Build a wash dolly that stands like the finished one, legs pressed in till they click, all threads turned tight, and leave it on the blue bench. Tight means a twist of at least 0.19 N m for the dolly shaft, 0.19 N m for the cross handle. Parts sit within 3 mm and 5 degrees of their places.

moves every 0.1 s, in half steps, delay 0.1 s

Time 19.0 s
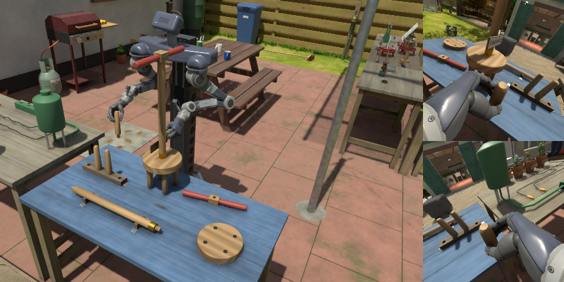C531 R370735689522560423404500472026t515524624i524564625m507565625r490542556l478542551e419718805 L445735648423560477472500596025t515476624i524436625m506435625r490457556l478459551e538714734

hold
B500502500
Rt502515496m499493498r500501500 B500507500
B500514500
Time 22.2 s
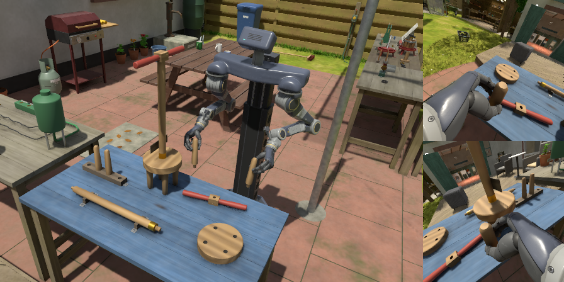C531 R492735620523560424404500471025t516525624i524565625m506565625r490543556l478542551e540718736 L568735579423560477471500596025t515476624i524436625m506435625r490457556l478459551e659714666

B513534500
B517545500
B519550500
B519550500
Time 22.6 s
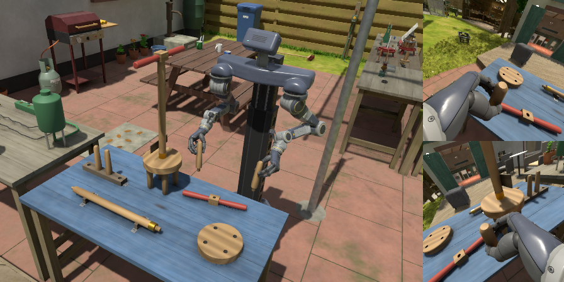C531 R500735610523560424404500471025t515525624i524565625m506565626r490543556l478542551e550718725 L576734569424560476471500596025t515476624i524436625m506435625r490457556l478459551e669714655

B517545500
B514535501
B509521501
B503508500
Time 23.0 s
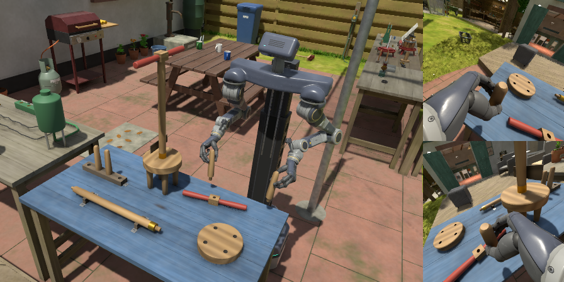C531 R515735592523561424404500471025t515525624i524565625m506565626r490543556l478542551e563718709 L591735552423560477471500596025t515476624i524436625m506435625r490457556l478459551e683714639

hold
hold
hold
hold
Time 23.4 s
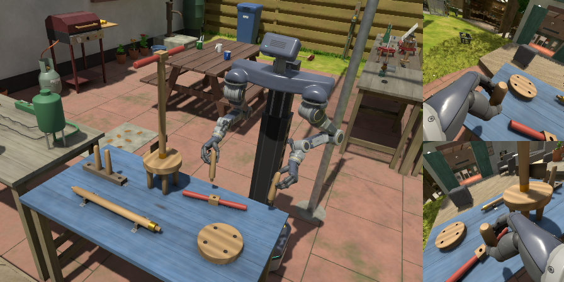C531 R516735592523560424404500471025t515525624i524565625m506565626r490543556l478542551e565718707 L592734551424560477471500596025t515476624i524436625m506435625r490457556l478459551e684714637

hold
Rt502515496
hold
hold
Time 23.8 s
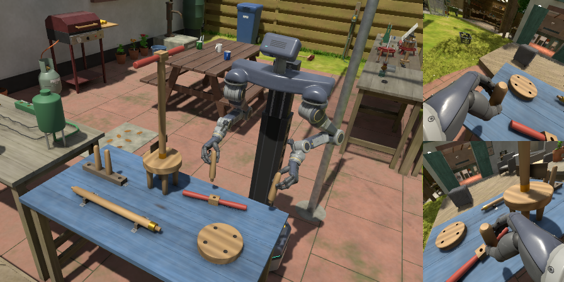C531 R516735591523560424404500471025t515525624i524565625m506565626r490543556l478542551e565718707 L592735550424560477471500596025t515476624i524436625m506435625r490457556l478459551e684714637

hold
R498500478 L484500487497494500500
R497500451 L467500470492486499500
R492496425500498497500 L448500457488482497500
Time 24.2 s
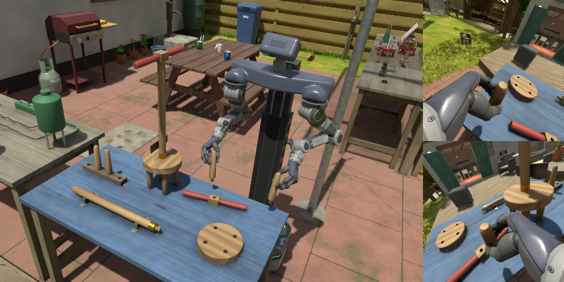C531 R516735589523560424404500471025t515525624i524565625m506565626r490543556l478542551e564720705 L591735550424560475469501595025t515476624i524436625m506435625r490457556l478459551e681717637

R488496410 L434498448486478496500
R489494402 L426494441488482497500
R489492399502498499500 L426490436490488497500
R491490398502496499500 L432490434495494497500
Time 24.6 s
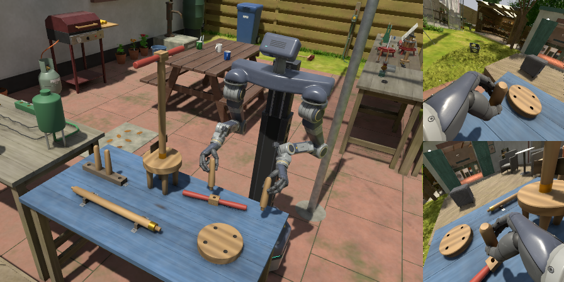C531 R514735570525560424405501470025t515525624i524565625m506565626r490543556l478542551e555735684 L577734538430558458456510589025t515476624i524436625m506435625r490457556l478459551e660733628

R492488399 L434488432
R492486399501496502500 L436488428500504497500
R492486399503496500500 L439488426502506499500
R495488400503496500500 L442488423504508499500
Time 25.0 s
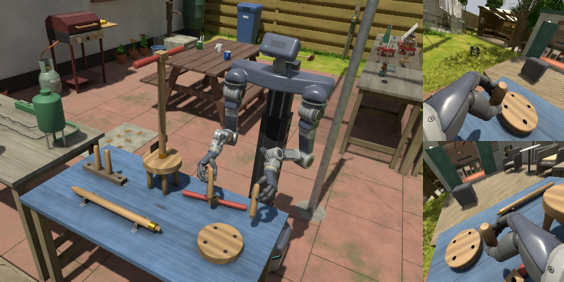C531 R512732544527562426406502467025t515525624i524565625m506565626r490543556l478542551e538740654 L561732519432560457455513588025t515476624i524436625m506435625r490457556l478459551e634740610

R495488400501496502500 L445490424504510499500
R495490400502496503500 L447490422504510499500
R495492400 L445492421506512498500
R496494398501498502500 L448494418507514499500
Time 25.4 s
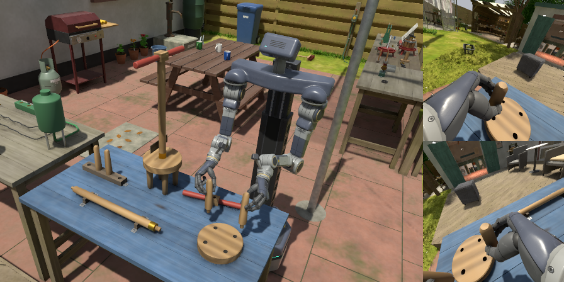C531 R510731524529564428407502464025t515525624i524565625m506565626r490543556l478542551e531737639 L549731504431562463461511591025t515476624i524436625m506435625r490457556l478459551e622738600

R496496398502496503500 L450498417507516499500
R496502401504496502500 L453504420509518498500
R497508408504496502500 L456510428509518498500t500485496
R498518433502496503500 L468520446508516501500
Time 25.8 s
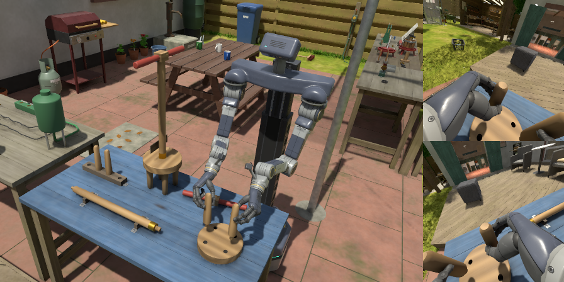C531 R509731501530566431407502462025t515525624i524565625m506565626r490543556l478542551e526727620 L537731486428565476472505596025t515476624i524436625m506435625r490457556l478459551e609731583

R501526459 L482526468508514501500
R499528483 L496526488504508499500
R500524497500500500500 L500522500
R501514504 L501512504
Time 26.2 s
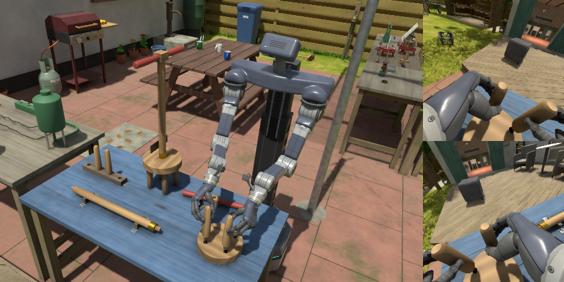C531 R509736490530568433408501460025t515525624i524565625m506565626r490543556l478542551e525721612 L532737477427567487482500598025t515476624i524436625m506435626r490457556l478459551e606725574

hold
L501500502
hold
Lt502485497i498507498m500507497
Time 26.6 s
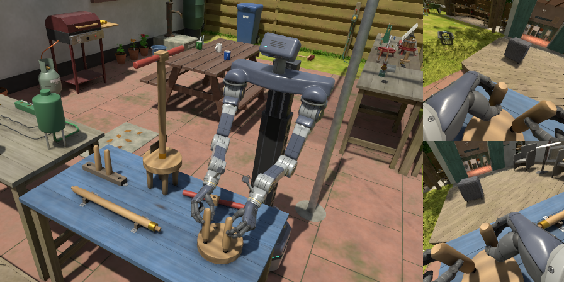C531 R509738490530568433408501460025t515525624i524565625m506565626r490543556l478542551e526721612 L532739477427567487482500598025t514476624i524436625m506435626r490457556l478459551e607726575

hold
R502496503 L501496504
hold
L500496503
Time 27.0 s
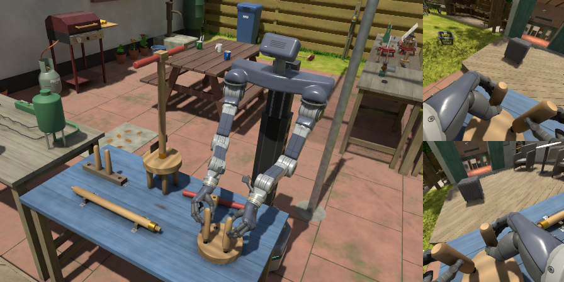C531 R509738490530568433408502460025t515525624i524565625m506565626r490543556l478542551e526721612 L532739477427567487482500598025t515476624i523436625m506435625r490457556l478459551e607726575

hold
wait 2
R500502503 L502502503
R500508503 L505508503
R500510503 L504510502
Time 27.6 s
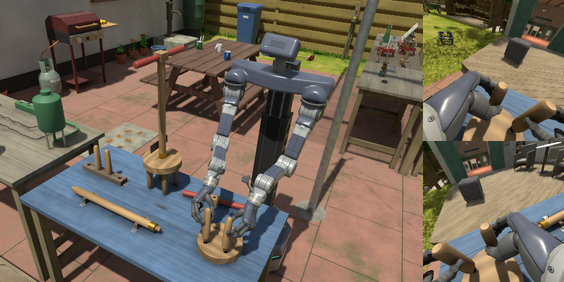C531 R509739490530568433408502460025t515525624i524565625m506565626r490543556l478542551e526721612 L532739478427567487482500598025t515476624i523436625m506435625r490457556l478459551e607726575

R500508503 L501510502
R500508503 L501510502
R500510503 L502508503
R501512502 L502508503
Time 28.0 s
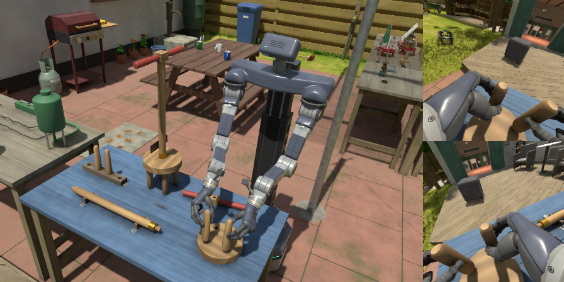C531 R509741490530568433408502460025t515525624i524565625m506565626r490543556l478542551e526722612 L532742478427567487482500598025t515476624i523436625m506435625r490457556l478459551e607726575

R502510503 L501510502
R502504503498500501500
hold
hold
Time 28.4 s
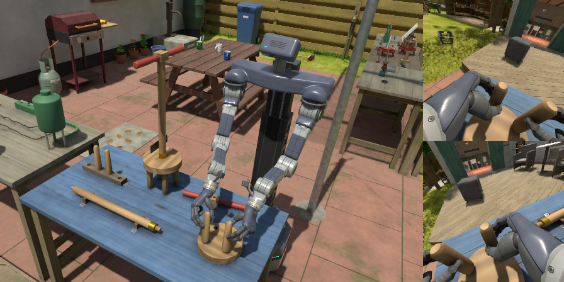C531 R509744490530568433408501460025t515525624i524565625m506565626r490543556l478542551e526722613 L532744477427567487482500598025t515476624i523436625m506435625r490457556l478459551e607727576

hold
R501504502t503522494i498488497m500489496l500500501 L501502502t502477493i499511497m500510496r500500501
R501512502501500502500t504529490i498485495m500486494 L501508502t503471489i499514495m499513494
R501516502 L501510502t503470489i498515495m499514494
R501514502t503531490i498484495m499485494l501500500 L501510502t503470490i498516495m499515494r500500499
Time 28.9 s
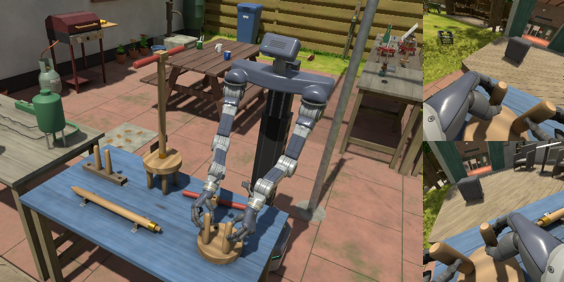C531 R509746490529568433408501460024t516525624i524564625m507565625r490543556l478542551e526723613 L532745477427567487482500598024t515475624i524436625m506435625r490457556l478459551e608727576

R501514502498500501500 L501510502501502502500t503470490
R500516503 L501508502
R501520504 L501506502500500500500
R501524504 L500504503
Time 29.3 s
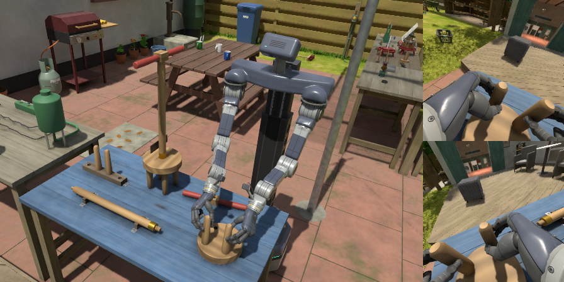C531 R509748490529567432408499460024t517525624i524564626m506564625r490543556l478542551e527723613 L533747477426566488483499599024t515475624i524436626m506435625r490457556l478459551e608727576

R501526504
R500526503 L500504500
L499510498
L500516500
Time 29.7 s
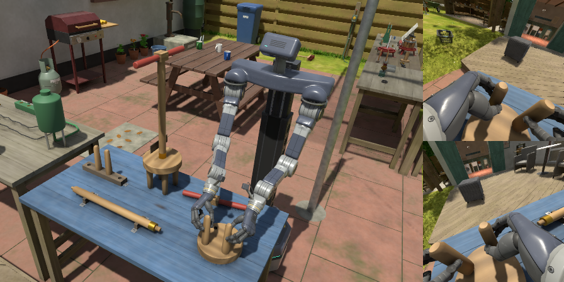C531 R509748490529567431408499460024t518525624i524564626m506564625r490543556l478542551e527723613 L532747478426566487483500598024t516475624i524436626m507435625r490457556l478459551e608727576

R501518502t500530489i497484494m500487495 L500522500
R501510502 L500526500
R501504502 L501528502
R500498500 L501530504
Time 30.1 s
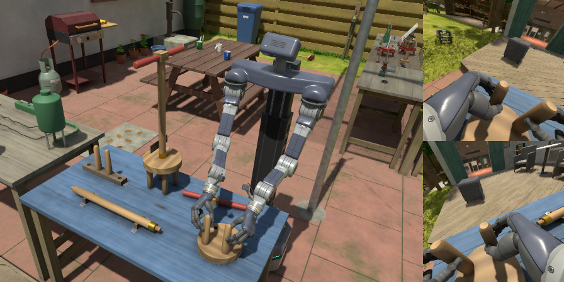C531 R509748490529567432408499460024t517525624i524564625m507564625r490543556l478542551e527723613 L532748477425565487483500598024t518475624i524436626m507436625r490457556l478459551e608727576

hold
R502498499 L501526507
L501518507
L501510507
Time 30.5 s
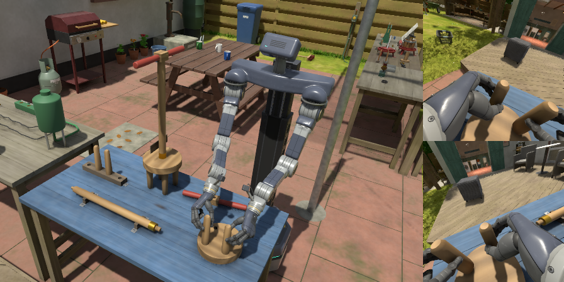C531 R509748490529568433408500460024t516525624i524564625m507564625r490543556l478542551e527723613 L532748477425565486482500598024t519475624i525436626m507437624r490457556l478459551e608727576

hold
L501512504503500498500
hold
hold
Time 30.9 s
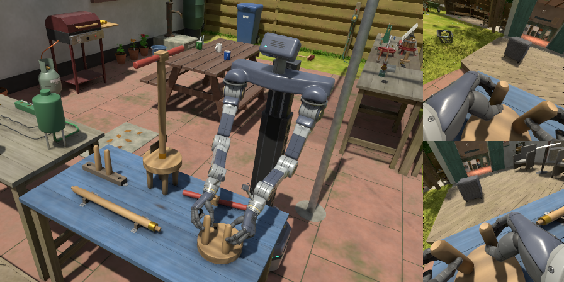C531 R509748490529568433408500461024t516525624i524564625m507564625r490543556l478542551e527723613 L532748477426566487482500598024t518475624i524436626m507436624r490457556l478459551e608727576

R500496500t500527491i498486495m499488495 L501502504t500473491i497514495m499512495
R500492500t500524493i498488496m499490496 L501494504t499476493i498512496m499511496
R500488500t500522493i498489496 L500490503t500478494i498511497m499510497
R501484502t500521494m500491497 L500486503t501479494i498510497
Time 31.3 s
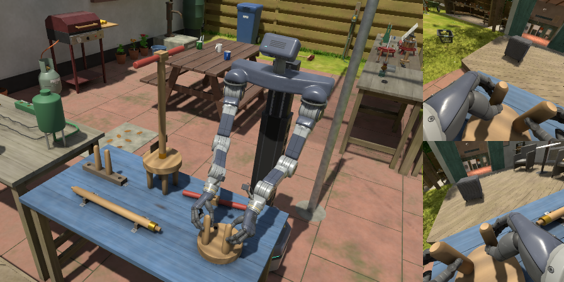C531 R509748490529568433408500460024t515525624i524564625m506564625r490543556l478542551e527723613 L533748477427567488482499598024t517476624i524436625m506436625r490457556l478459551e608727576

R501482502t500520494i498490497m500492497 L501484504t502480495m500509497
R501484504t501519495 L501488504
R501488504i499491497 Lt502481495i499509497
Rt502518495m500492497
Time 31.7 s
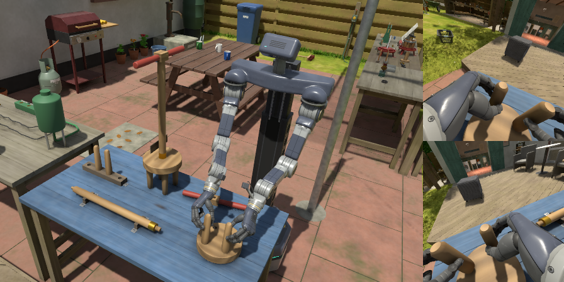C531 R509746490529568433408500460025t514524624i523564625m506565626r490543556l478542551e527723613 L532746477426567488482499598025t517476625i523436626m506436625r490457556l478459551e608727576

L501496502t502482495
R500494503i499492498m500493498
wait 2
R500498503 L501484504
R500504503 L501470504
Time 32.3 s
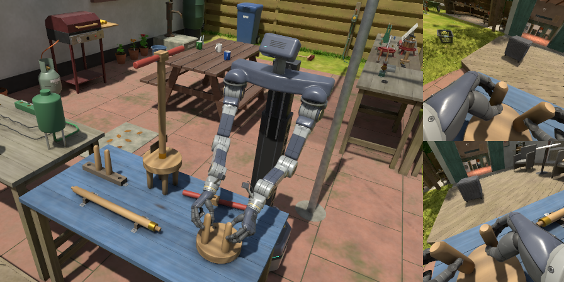C531 R509746490529568433408500460025t514524624i523564625m507565626r490543556l478542551e527723613 L532745477426567488483499598025t517476625i524436625m506436625r490457556l478459551e608726576

R501506504 L501464504499500498500
R502506506 L502470503
R504504505 L502482503
hold
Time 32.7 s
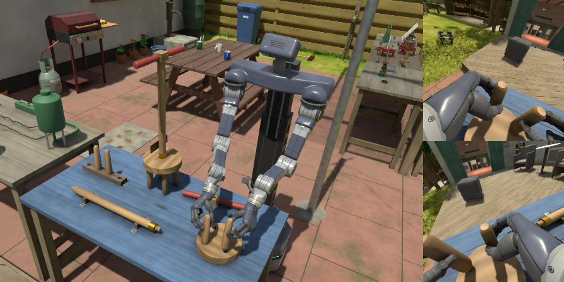C531 R509747490529568433408500461025t515525624i524564626m507565626r490543556l478542551e527723613 L532739477427567487482499598025t518476625i524436625m506436625r490457556l478459551e607726575

Rt502517496m499492497 Lt502482496m500508497
hold
hold
L504502502
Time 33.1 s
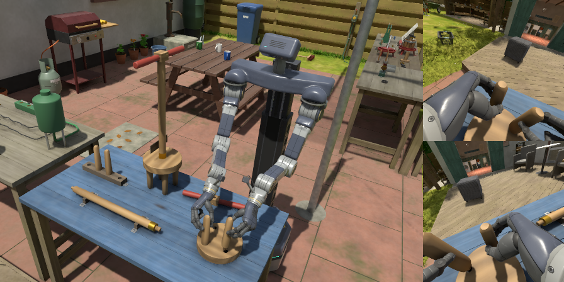C531 R509747490529568433408500460025t515525624i524565626m506565626r490543556l478542551e527723613 L533739478427567488482499598025t518476625i524436625m506436625r490457556l478459551e607726575

L508506501
L508508501
L504508502
L501510502
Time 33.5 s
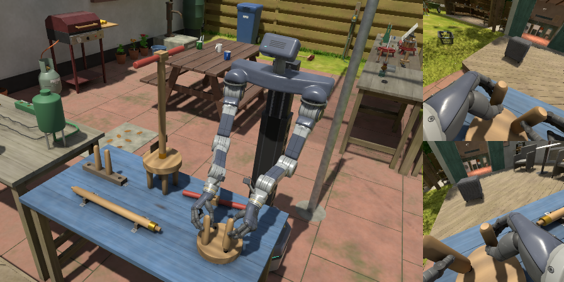C531 R509747490529568433408500460025t515525624i524565626m506565626r490543556l478542551e527723613 L534741477427567488483499598025t519476625i524436625m506436625r490457556l478459551e607726575

L501510502
L500510503499500498500
L500510503
hold
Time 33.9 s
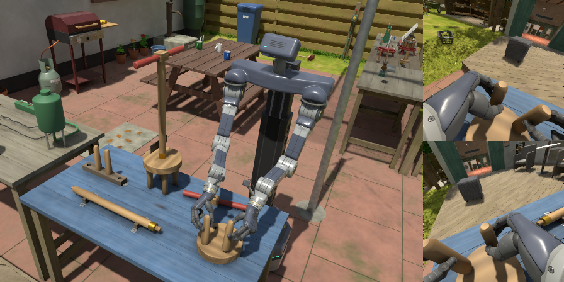C531 R509747490529568433408500460025t515525624i524565626m506565626r490543556l478542551e527723613 L533743477428568487483500598025t519476625i524436625m506436625r490457556l478459551e608726576

L501500504
hold
hold
L500504503499500498500t502478494i498510497m499510496
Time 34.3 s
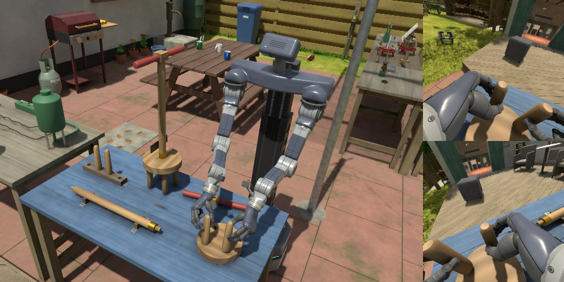C531 R509748490529568433408500460025t515525624i524565626m506565626r490543556l478542551e527723613 L533744477428568487482500598025t518476625i524436625m506436625r490457556l478459551e608727576

L500512503498500497500t503468488i498515495m499515493r500500501
L498514504498500497500t503465486i497517494m499516492
L498514504t503464486i497518494m499517492
L499518506i497518494r500500499
